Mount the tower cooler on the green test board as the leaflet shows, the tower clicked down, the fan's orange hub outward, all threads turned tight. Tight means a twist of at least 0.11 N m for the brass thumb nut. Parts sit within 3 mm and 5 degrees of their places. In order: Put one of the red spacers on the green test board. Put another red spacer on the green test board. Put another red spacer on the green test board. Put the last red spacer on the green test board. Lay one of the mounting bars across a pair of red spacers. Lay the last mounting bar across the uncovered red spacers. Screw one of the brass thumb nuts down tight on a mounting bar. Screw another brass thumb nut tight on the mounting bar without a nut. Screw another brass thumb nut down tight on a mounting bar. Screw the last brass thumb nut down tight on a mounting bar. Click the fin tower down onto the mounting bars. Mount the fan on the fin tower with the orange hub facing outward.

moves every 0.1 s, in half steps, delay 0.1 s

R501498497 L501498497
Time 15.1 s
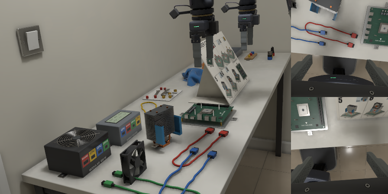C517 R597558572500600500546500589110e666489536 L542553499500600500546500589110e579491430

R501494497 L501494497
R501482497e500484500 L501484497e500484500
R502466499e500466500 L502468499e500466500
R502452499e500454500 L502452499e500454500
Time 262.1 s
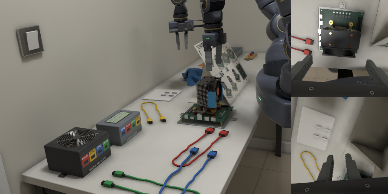C517 R538564629500600500600500494023e605470609 L559568550500600500548500588109e587464493

L501482498
hold
hold
hold
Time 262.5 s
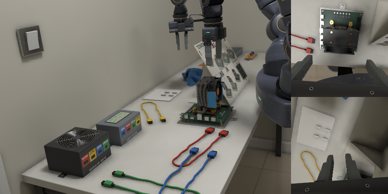C517 R538564629500600500600500494023e605470609 L559564550500600500548500588109e588463491

hold
hold
hold
hold
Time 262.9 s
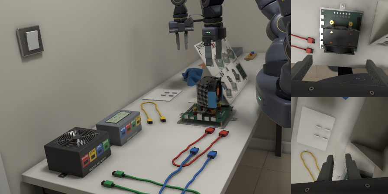C517 R538564629500600500600500494023e605470609 L559565550500600500548500588109e588463491

hold
hold
hold
hold
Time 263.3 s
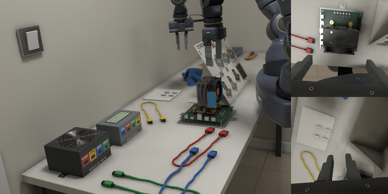C517 R538564629500600500600500494023e605470609 L559565550500600500548500588109e588463491

done
